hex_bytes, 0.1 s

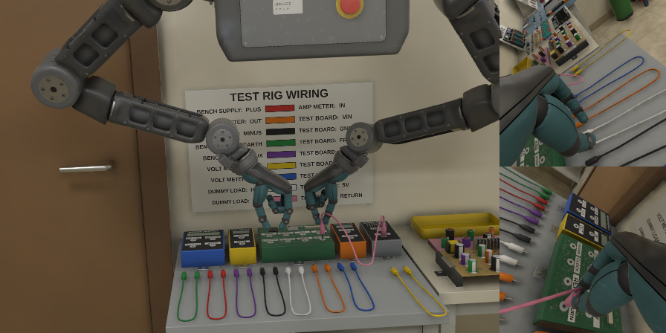R 150 515 1610, 0 100 0, -98 0 20, 0, tips 15 37 125, 17 53 126, 7 44 67, -10 41 60. L 35 471 1447, -1 100 -1, -100 -1 -5, 7, tips 15 -31 124, 16 -63 125, 6 -44 74, -10 -40 66. Base. Camera 610, -1 23 97, 100 4 0

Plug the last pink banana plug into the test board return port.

7F880C821800800800FE9800800800800800800800800800800800800800800800800800800EC7800800800800800800800800800800800800800800800
